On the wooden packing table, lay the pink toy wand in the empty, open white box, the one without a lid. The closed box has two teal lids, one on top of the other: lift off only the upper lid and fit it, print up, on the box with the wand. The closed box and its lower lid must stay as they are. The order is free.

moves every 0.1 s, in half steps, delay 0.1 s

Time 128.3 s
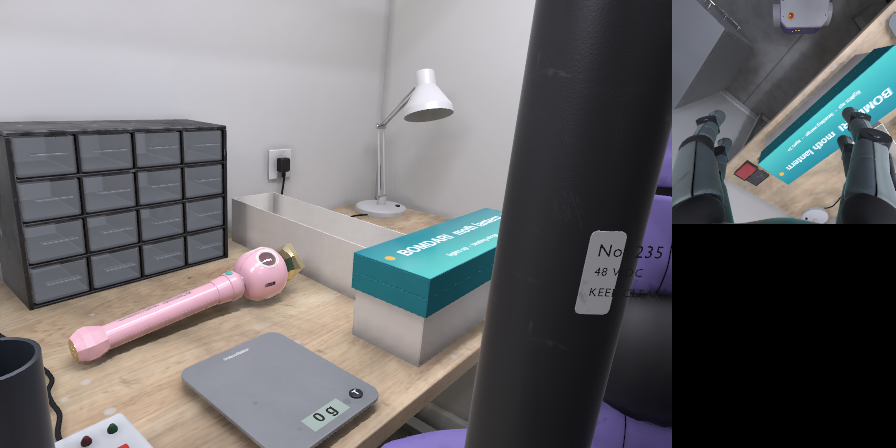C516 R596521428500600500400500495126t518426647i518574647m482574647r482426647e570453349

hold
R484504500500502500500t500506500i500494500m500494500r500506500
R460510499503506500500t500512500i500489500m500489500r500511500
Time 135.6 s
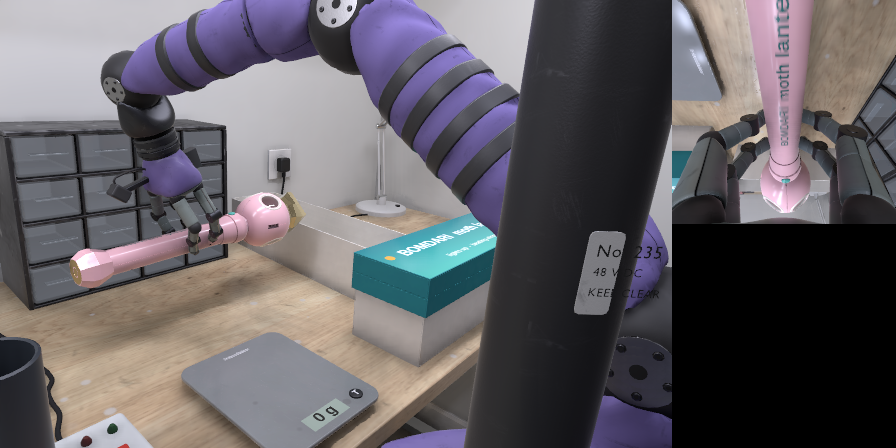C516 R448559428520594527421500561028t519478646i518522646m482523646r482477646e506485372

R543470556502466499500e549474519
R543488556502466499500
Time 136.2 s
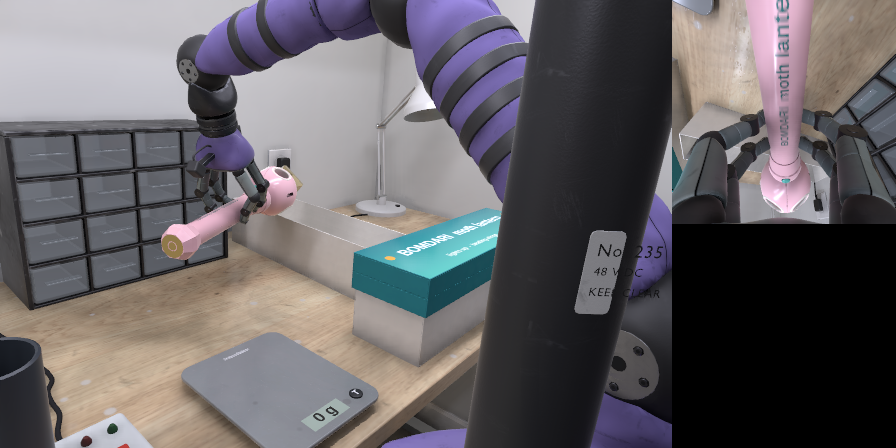C516 R462554446509594534403500526028t519478646i518522646m482523646r482477646e521477378

R544498557502466499500
R544498557502466499500
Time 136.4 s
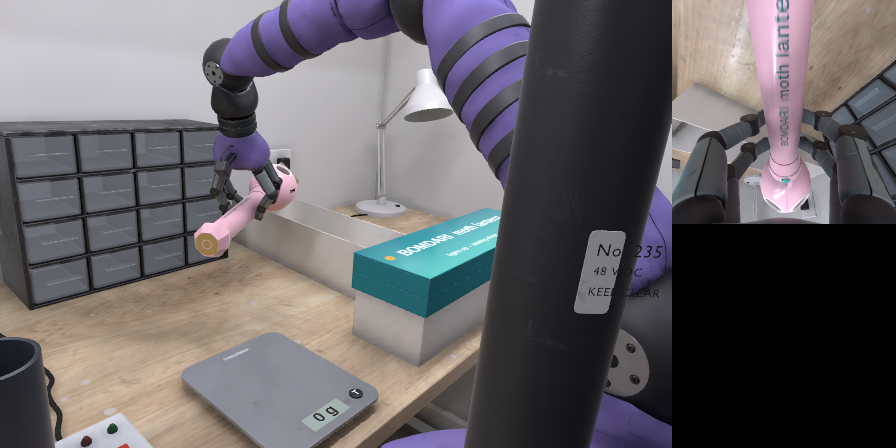C516 R466554453504593535401500512028t519478646i518522646m482523646r482477646e526476380

R543500556503466500500
R545498556503466500500
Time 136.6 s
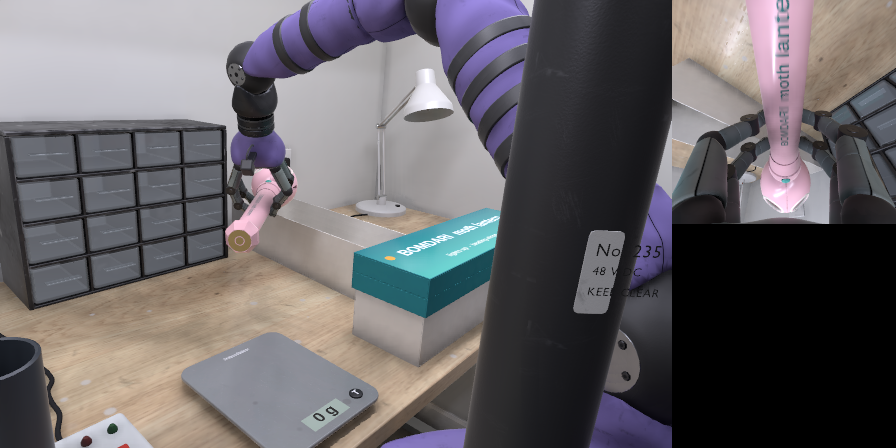C516 R470554458501593536400501502028t519478646i518522646m482523646r482477646e531476383

R543498556501464502500
R542498558501464502500
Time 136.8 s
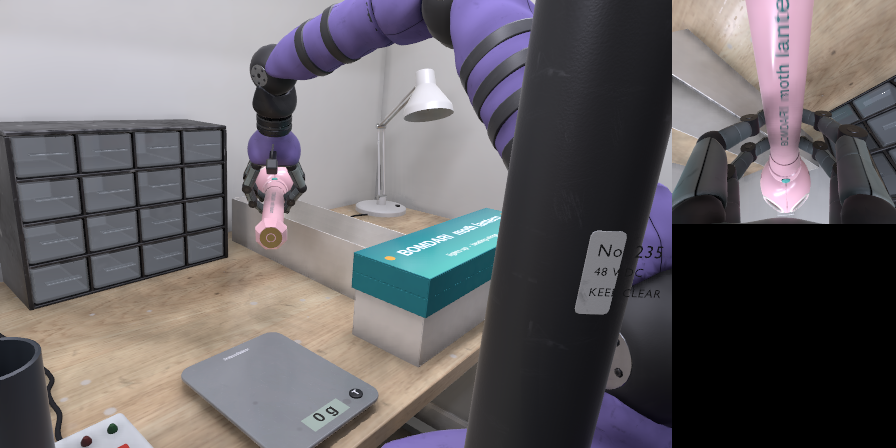C516 R476554465495593536401500486028t519478646i518522646m482523646r482477646e535476386

R544496557503466500500
R544498557503466500500
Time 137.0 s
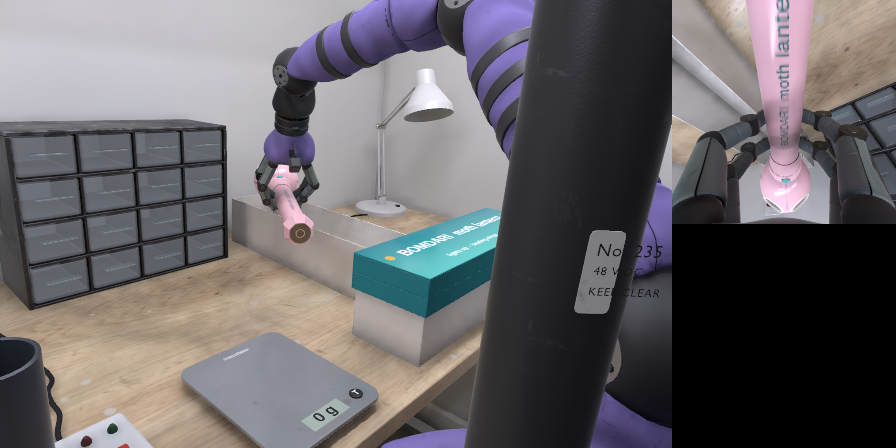C516 R479554470491593535403500475028t519478646i518522646m482523646r482477646e541478389

R544498557503464500500
R544498557501464502500
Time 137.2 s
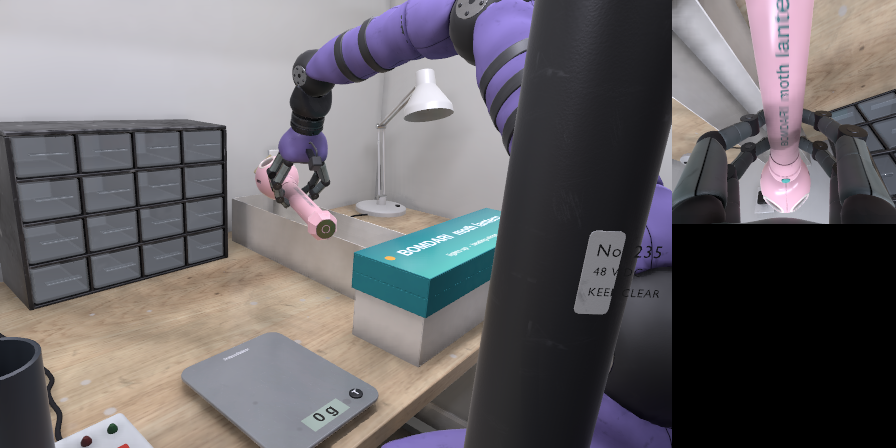C516 R483554477486593534407500463028t519478646i518522646m482523646r482477646e545480393

R543498556501466502500
R540498552503470500500
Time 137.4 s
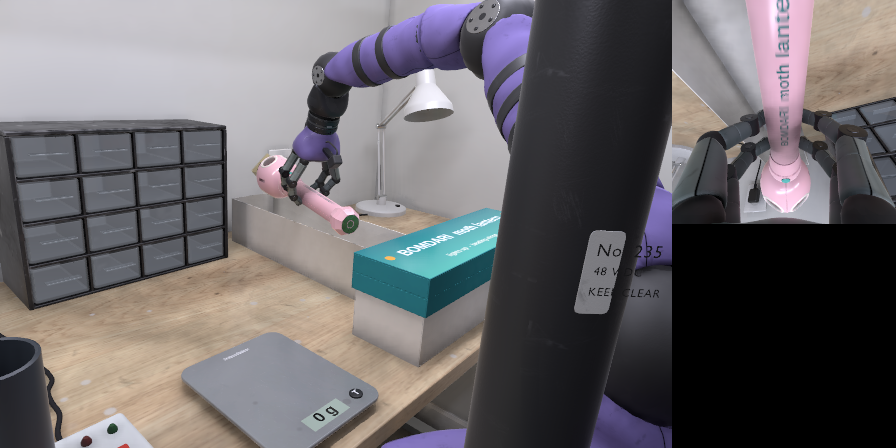C516 R489554484480593532415500448028t519478646i518522646m482523646r482477646e550484397

R534498545503474500500
R526498535501478502500
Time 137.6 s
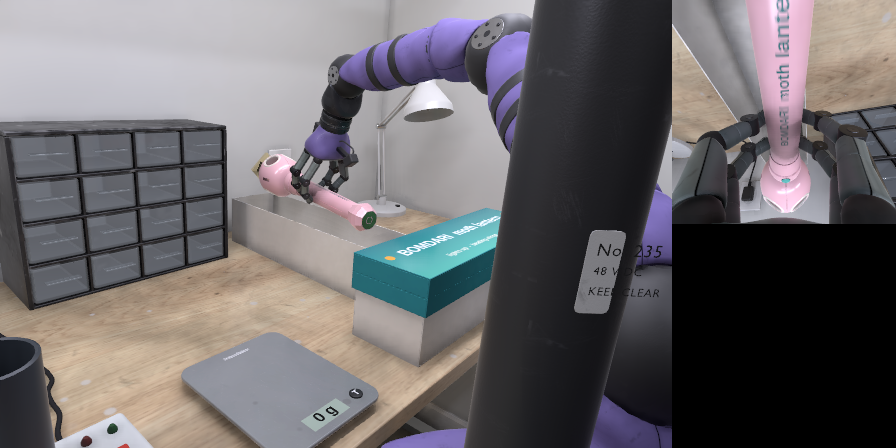C516 R493554490477593530421500439028t519478646i518522646m482523646r482477646e553489401

R517498525501484502500
R511498517501490502500
